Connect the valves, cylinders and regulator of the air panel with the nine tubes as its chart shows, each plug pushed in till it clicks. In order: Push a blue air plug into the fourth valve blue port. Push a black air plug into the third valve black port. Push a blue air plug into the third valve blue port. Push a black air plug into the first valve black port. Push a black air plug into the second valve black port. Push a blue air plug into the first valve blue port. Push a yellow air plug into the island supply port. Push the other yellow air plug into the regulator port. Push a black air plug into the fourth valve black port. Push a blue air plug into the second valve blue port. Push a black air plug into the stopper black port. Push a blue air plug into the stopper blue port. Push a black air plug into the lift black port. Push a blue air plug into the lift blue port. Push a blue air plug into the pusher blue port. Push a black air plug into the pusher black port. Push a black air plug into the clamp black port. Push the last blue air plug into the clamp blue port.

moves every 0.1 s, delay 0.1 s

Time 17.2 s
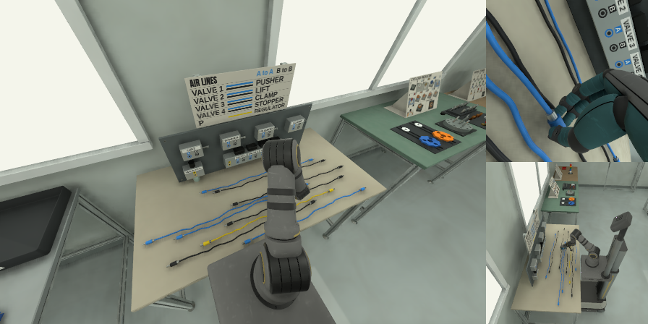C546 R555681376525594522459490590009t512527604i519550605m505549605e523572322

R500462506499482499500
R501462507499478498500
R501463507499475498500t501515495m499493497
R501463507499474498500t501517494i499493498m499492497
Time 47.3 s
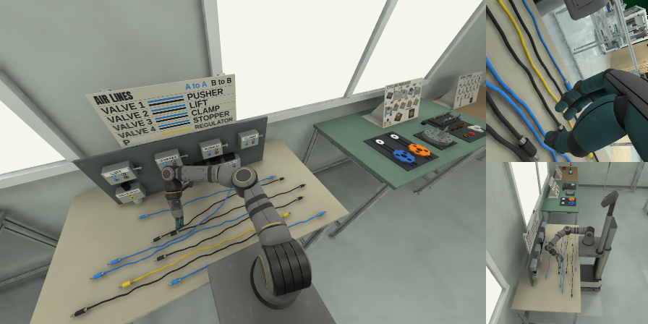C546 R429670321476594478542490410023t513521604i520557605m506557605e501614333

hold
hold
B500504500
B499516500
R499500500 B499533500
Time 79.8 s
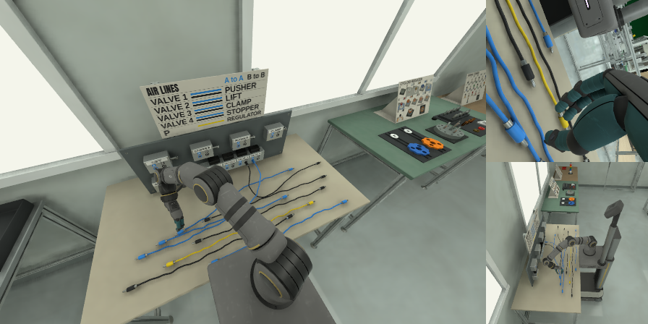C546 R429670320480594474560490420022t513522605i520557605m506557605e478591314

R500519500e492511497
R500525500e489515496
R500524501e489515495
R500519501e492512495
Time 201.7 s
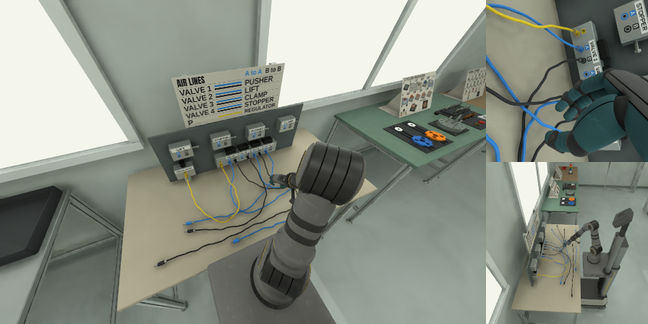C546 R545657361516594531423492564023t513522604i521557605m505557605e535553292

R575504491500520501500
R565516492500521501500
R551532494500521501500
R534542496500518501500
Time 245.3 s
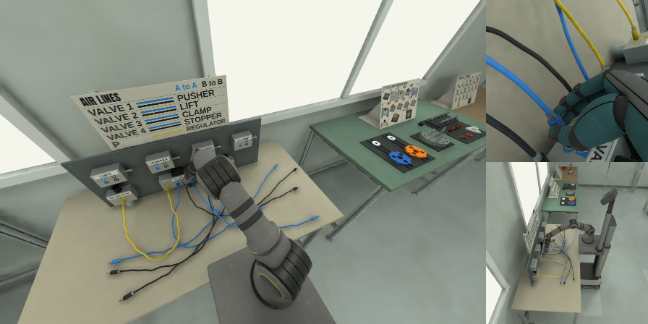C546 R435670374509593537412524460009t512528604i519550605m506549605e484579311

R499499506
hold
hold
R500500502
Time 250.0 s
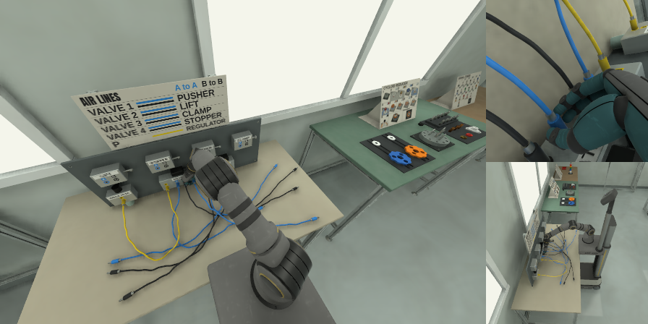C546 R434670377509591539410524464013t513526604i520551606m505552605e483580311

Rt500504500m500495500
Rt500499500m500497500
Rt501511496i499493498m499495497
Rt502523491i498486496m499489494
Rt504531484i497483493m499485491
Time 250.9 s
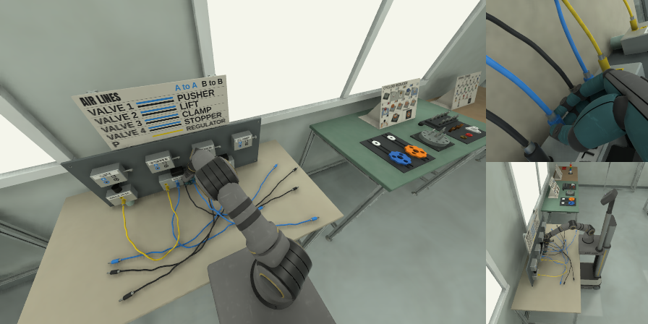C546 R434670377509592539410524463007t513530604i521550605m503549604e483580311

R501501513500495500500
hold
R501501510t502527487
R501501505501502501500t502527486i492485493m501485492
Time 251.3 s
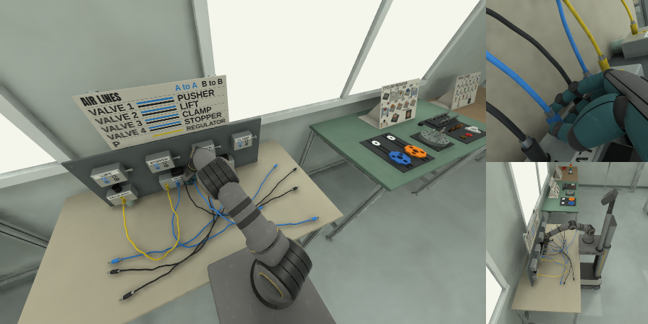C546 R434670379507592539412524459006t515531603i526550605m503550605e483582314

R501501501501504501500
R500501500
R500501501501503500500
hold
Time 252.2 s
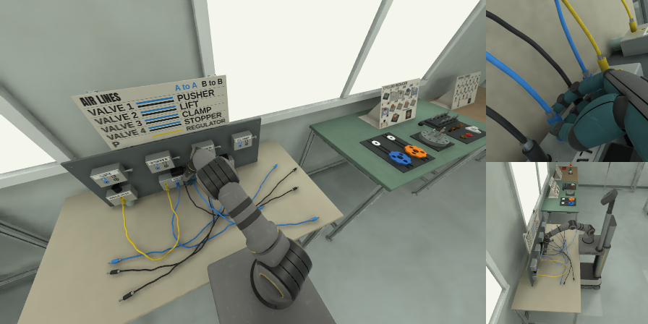C546 R434670378508592539411524462006t513532603i523551606m503550605e483580312

Rt500499500i501500500m499500500
Rt500499500i501500499m499501500
Rt500499499i500501499m499502499
Rt500498500i500502500m500503500
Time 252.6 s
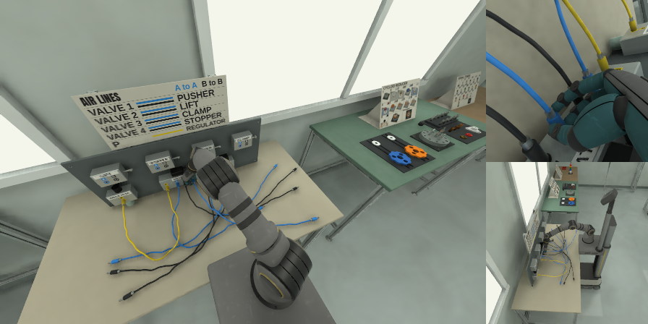C546 R434670378508592539411524462010t514529603i524554605m502552605e483580312

Rt499495500i499504500m500505500
Rt499494501i499503500m501505500
Rt499495501i497501500m503505500
hold
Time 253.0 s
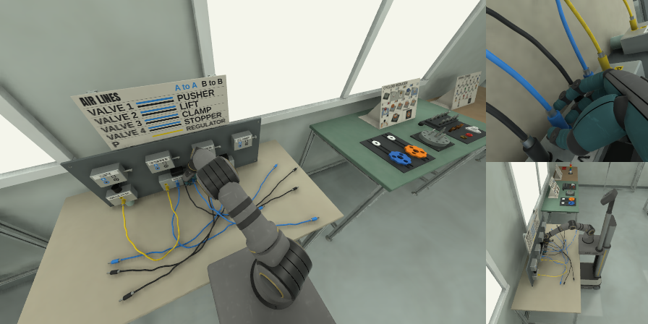C546 R434670378508592539410524462020t513524604i522557605m503557605e483581312

Rm502500501
R500500497m501498501
R501501495500501500500
R501501495i499500500m500499500
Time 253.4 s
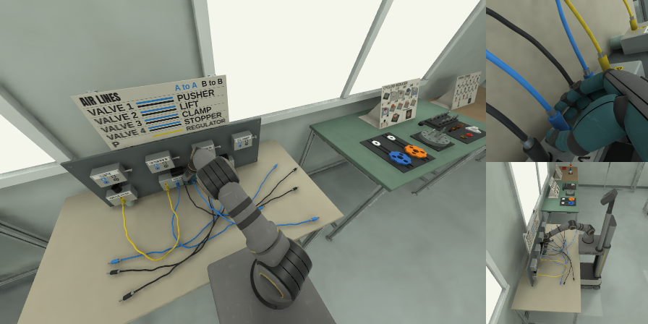C546 R434670378508592539410524463021t513523604i521556606m505556606e483580311

hold
hold
Rm500501499
hold
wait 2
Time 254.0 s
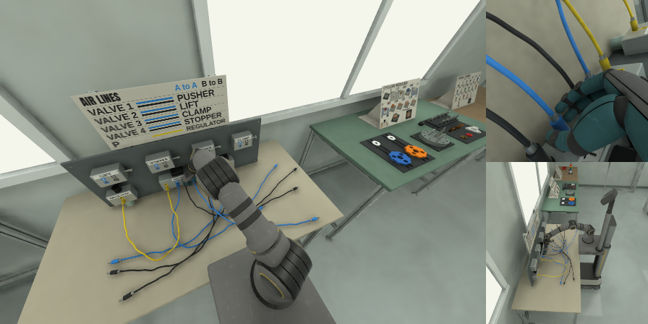C546 R434670377508592539410524463020t513523604i520556606m505555605e483580311

Rm500502501
R499499499
hold
Rm501503501
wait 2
Rt500504501i500494500m500496501
Rt500504500m500496500
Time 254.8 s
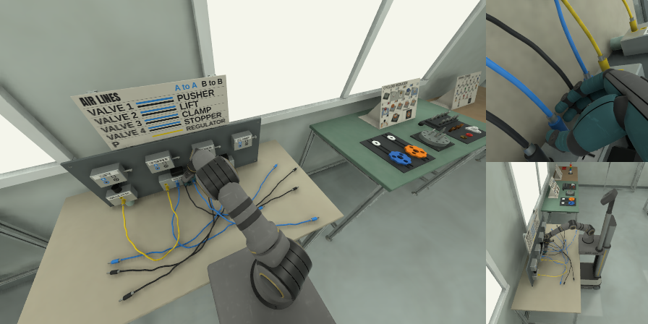C546 R434670377508592539410524463019t513523604i520555606m506555605e483580311

Rt500505500i500494500m500495500
Rt500501500i500494500m500494500
Ri500494500m500495500
Rt500502499i500498499m500499499
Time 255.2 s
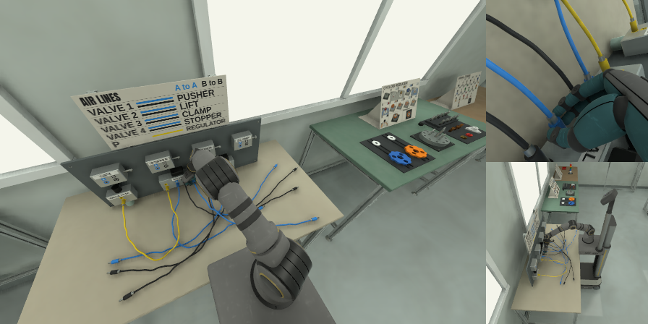C546 R434670376508592539410524463011t512525605i520549606m506549606e483580311

Rt502515495i499494497m499495497
Rt503527489i498489495m499490494
Rt504533484i497484493m499486492
Rm499485492
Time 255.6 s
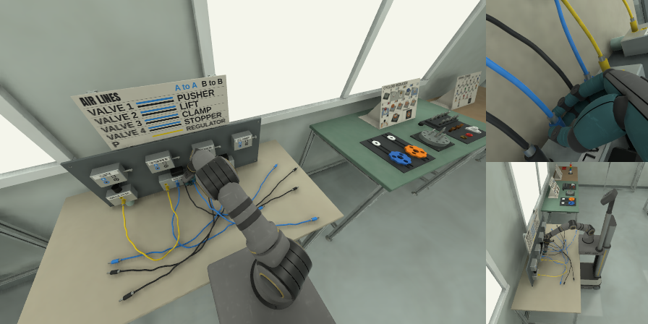C546 R434670377508592539410524463007t513528604i522547605m506549605e483580311

R501500502
R501501504500499500500t504532484m497485492
R501501506500497500500i493485493m498484492
R500501509
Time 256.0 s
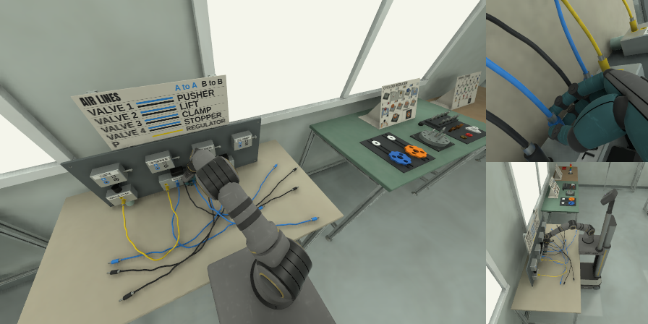C546 R434670377508592539410524463006t513528604i525546605m503548605e483580312

R500501511500497500500
R500501512500497500500
R500501513500497500500
hold
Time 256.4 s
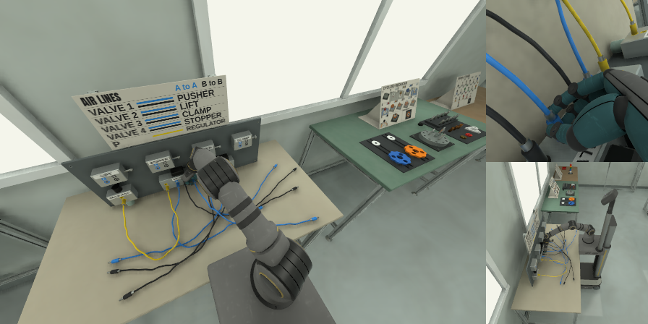C546 R433670379507592539412524459006t516528604i526547605m506548605e483582314

R500501509501500500500
R500502504501503500500
R500502502502504500500
R500502502
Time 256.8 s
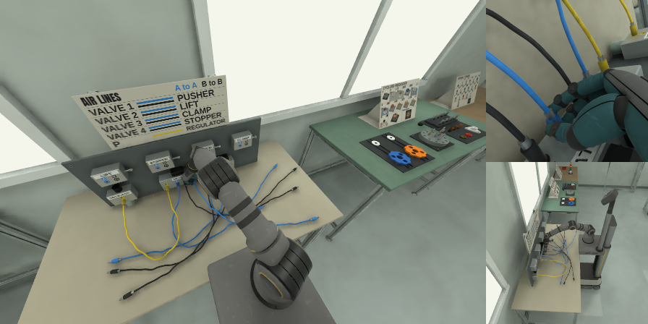C546 R433670379507592539412524460006t517529604i526547605m506548605e483581313

R500502502
hold
R500502503500501500500
hold
hold
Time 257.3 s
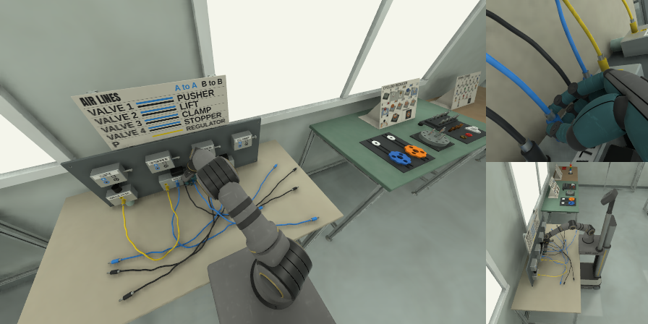C546 R433670378508591540411524462006t516529604i526547605m506548605e483581312

hold
Rt501529486i491486494m499486492
Rt499516494i493493497m499495497
Rt497499499i496504499m500505499
R500501505t498493500i498508499m499508500
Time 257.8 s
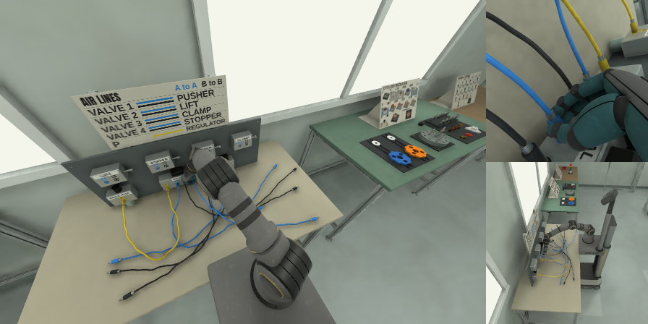C546 R433670378508592539411524462009t515528604i522550606m506550605e482581312

Rt498492501i498508500m500509501
Rt498492501i499507500m499506501
Rt499497500i500502500
Rm499504501
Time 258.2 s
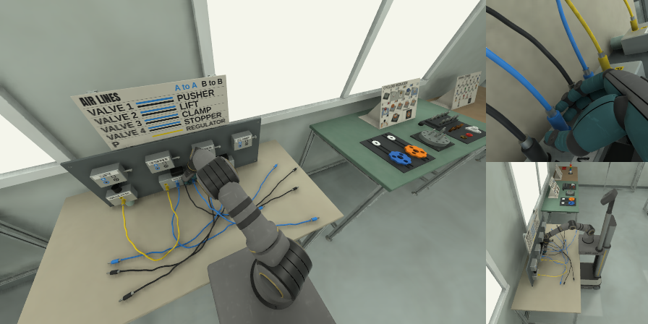C546 R433670378508591540411524462023t513521604i520558605m505556605e483581312

R500499499t500501500
R500496497
R501490492
R502482484m500504500
R504475476500498500500
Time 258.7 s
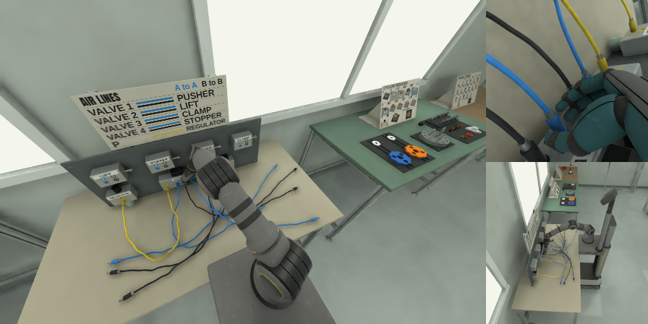C546 R434668376508591540411524462024t513521605i520558605m505559605e483578310

R507471469499496500500m501500500
R507471465498491501500m501498500e511470478
R506475463496484501500
R503481460495479501500
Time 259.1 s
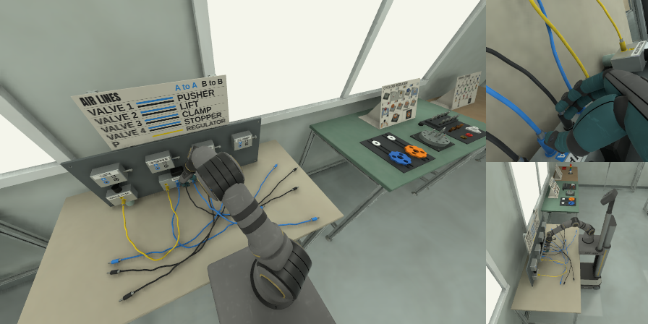C546 R435659365503592539415523453024t513521605i520558605m506558605e487569304

R502488456494475501500
R500493453493474501500
R500495452493473502500
R500496451493473502500
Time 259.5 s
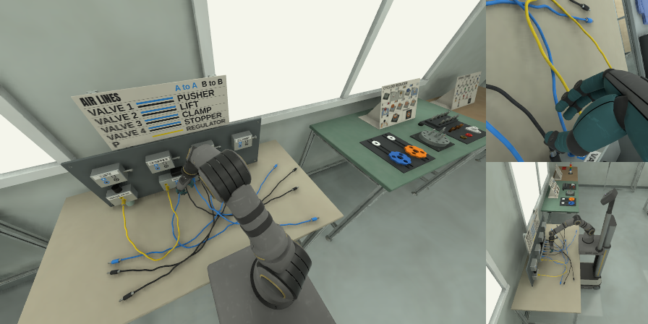C546 R435657353494594533428519433024t513521605i520557605m506558605e490565301

R500496451493473502500
R500496451493473501500
R499497451493472501500
R499497451494472501500
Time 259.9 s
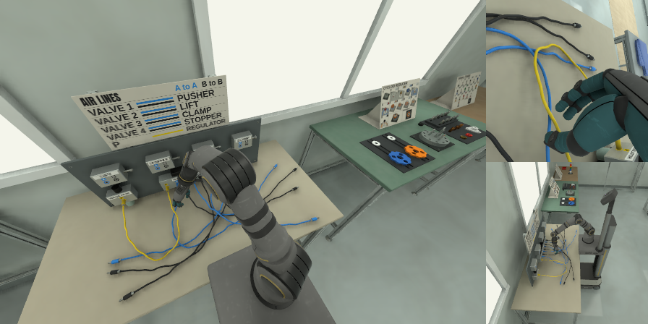C546 R434656336483596522453512413024t513521605i520557605m506558605e491563299

R499497451494472502500
R499498451494473502500e496498491
R499498451493473502500
R498499451493473501500
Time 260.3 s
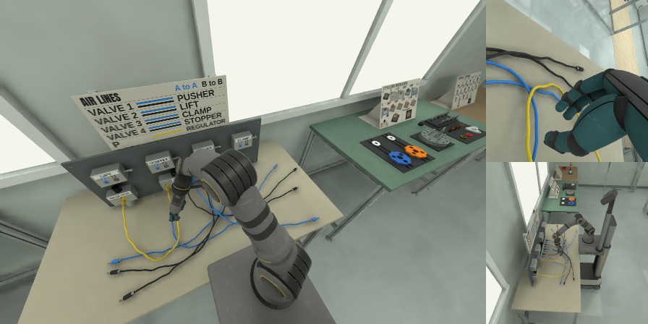C546 R433655322477596512476506403024t513521605i520557605m506558605e491562297

R498499451493473501500
R498499452494473501500
R498500452494473502500
R498500452494473502500
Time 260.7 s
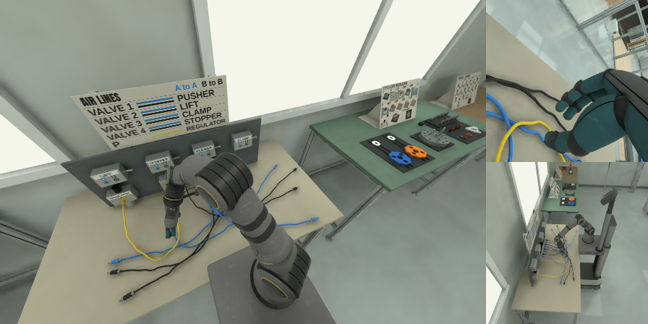C546 R432655307474597499504500400024t513521605i520557605m506558605e489562294

R498500452493473502500
R498500452493473502500
R498499452493473501500
R498499458494476501500
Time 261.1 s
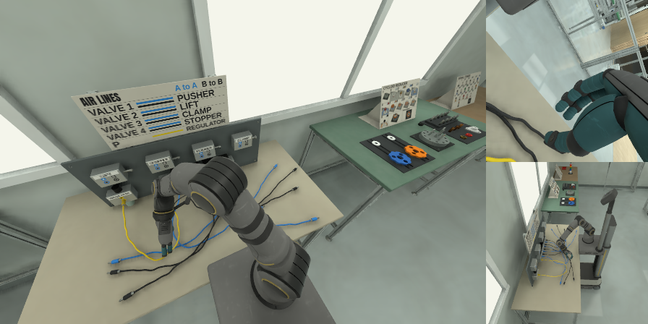C546 R431655292474595485532494406024t513521605i520557605m506558605e486563293

R499499466496481501500
R500500477497487501500
hold
hold
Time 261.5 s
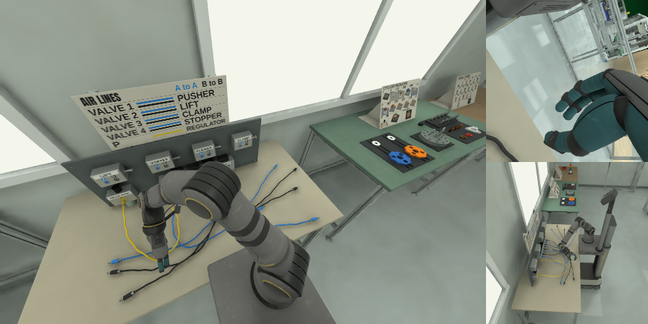C546 R431655282477595477548491413024t513521605i520557605m506558605e484565291

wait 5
R501499501
hold
hold
B500504500
B500515500
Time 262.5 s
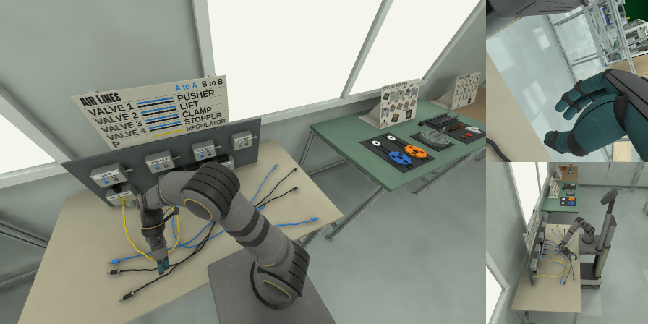C546 R431655282477594476549490413024t513521605i520557605m506558605e483565291

R500500501 B500531500
B499546500
B499555500
B499558500
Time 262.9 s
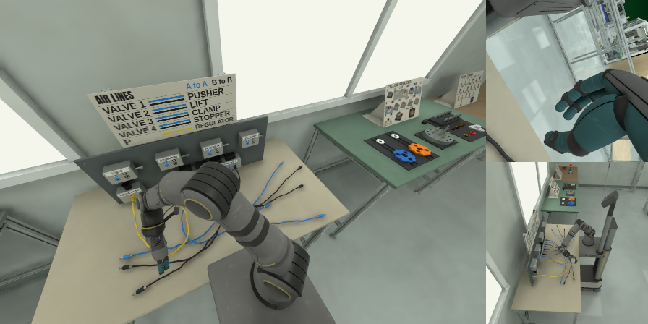C546 R431655282477594476549490413024t513521605i520557605m506558605e484565291

B500555500
R501499501 B500547500
B500533500
B500516500
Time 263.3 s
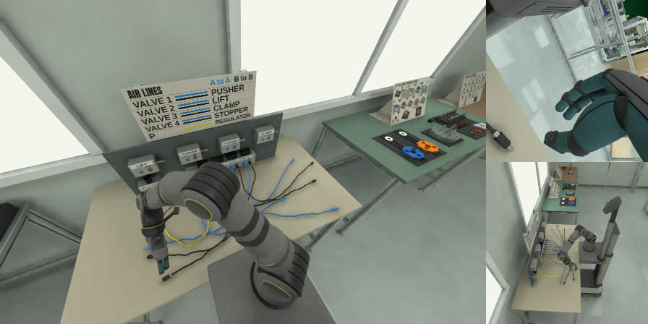C546 R432655282477595477549490413024t513521605i520557605m506558605e485564292

hold
hold
hold
hold
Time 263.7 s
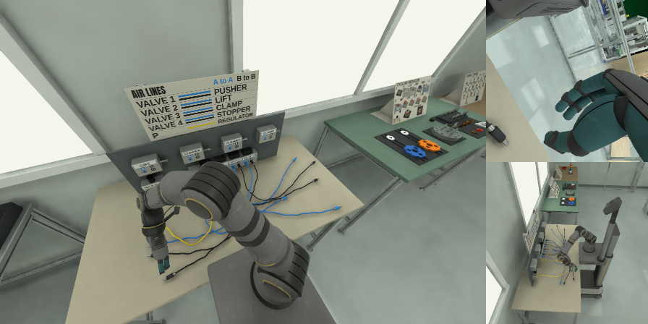C546 R431655282477594477549490413024t513521605i520557605m506558605e484565291

hold
hold
R500506499
R499515497
R498532494
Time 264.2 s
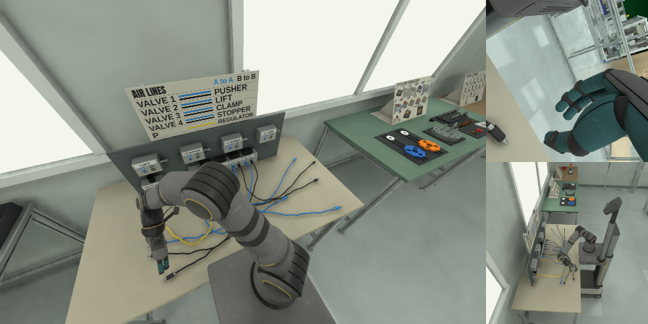C546 R431656282477594477549490413024t513521605i520557605m506558605e483565292

R497546492
R497555491
R497555492
R499545494
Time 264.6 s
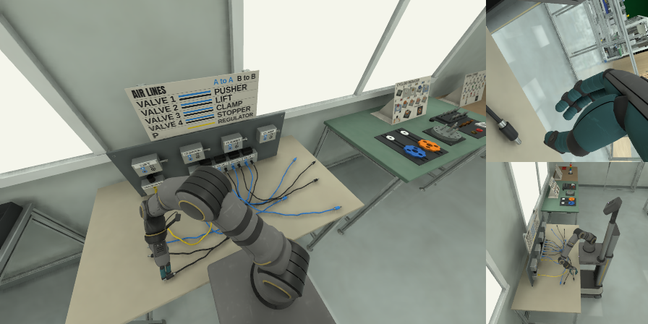C546 R430669279477594476549490413024t513521605i520557605m506558605e477573295

R500531497e490519511
R501518499
hold
hold
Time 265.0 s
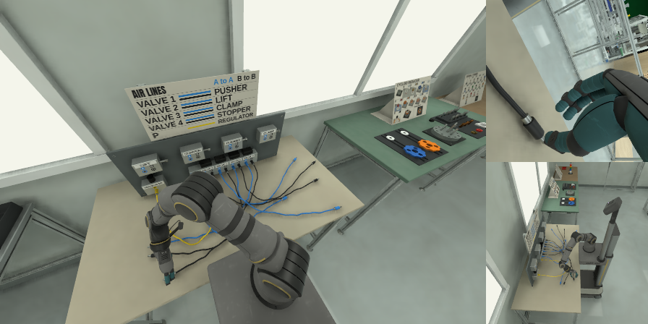C546 R429679278477594476549490413024t513521605i520557605m506558605e474578297

hold
hold
R501503501500499500500
R501508502e499507506
R502515502500498501500e498512511
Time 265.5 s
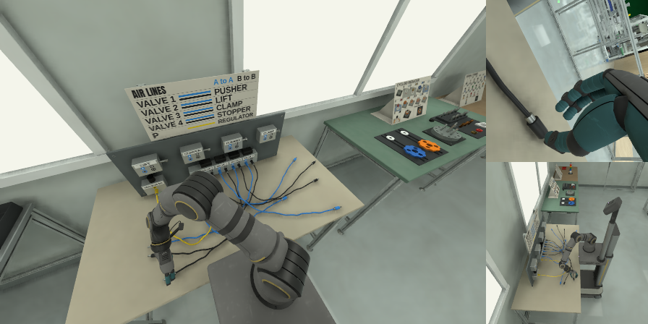C546 R429681278477594476549490414024t513521605i520557605m506558605e474579298

R502518502e499515515
R502518502e499514514
R501514501e499512512
R500509500500500500500e499508507
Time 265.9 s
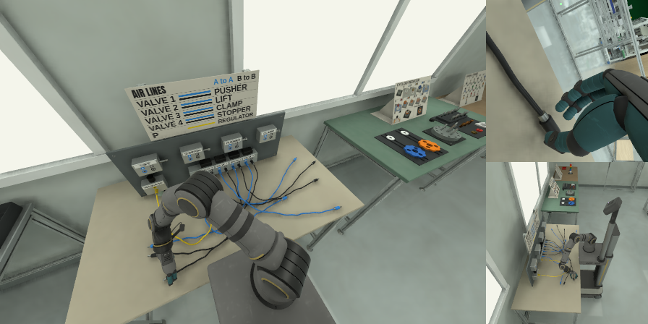C546 R430685279477594476551491414024t513521605i520557605m506558605e473583302

R501504501
hold
hold
hold
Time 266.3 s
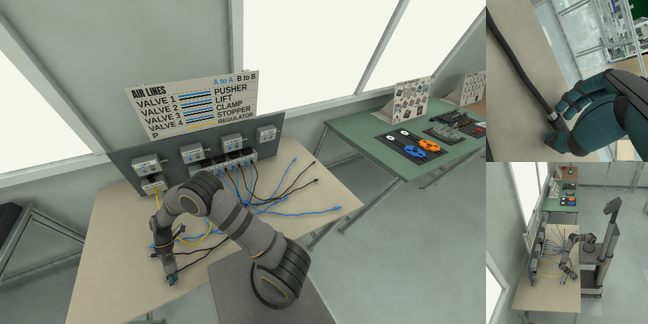C546 R430687279477594476551491414023t512521604i520557605m506558605e473583303

Rt501505500i500496500m500495500
hold
Ri500496500m500495500
Rt501505500i500496500m500495500
Rt501505500i500496500m500495500
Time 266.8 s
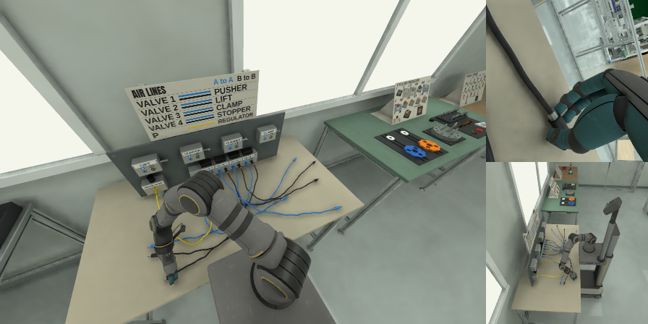C546 R430687279477594476551491414014t512526605i520553605m506552605e473583303

Ri500495500m500495500
Rt501502499i500499500m499499499
Rt501510497i499497499m499495498
Rt502519493i498493497m499492496
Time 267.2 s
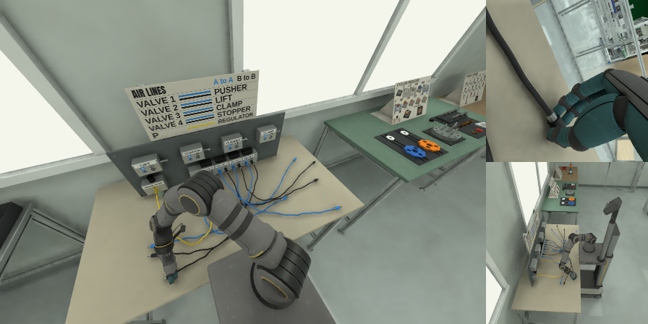C546 R430687279477594476551491414010t512527604i520551605m505550605e473584303

Rt503524491i498490496m499489495
R500498500t503522491
R501494500t503522491i498489496m499489494
R501485501500501500500e509491505
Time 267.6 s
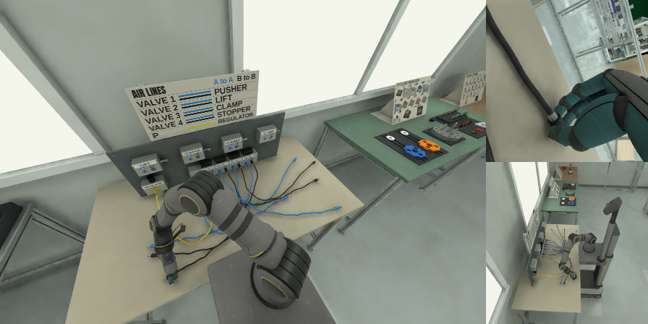C546 R430687279477594476551491414009t512529604i520551605m505549605e474583303

R502474503500502500500t502515494i499492497m500492496e517485510
R503466510502506501500t502515495e525477511
R505461518503511502500
R508461526505517503500i499493498m500493497
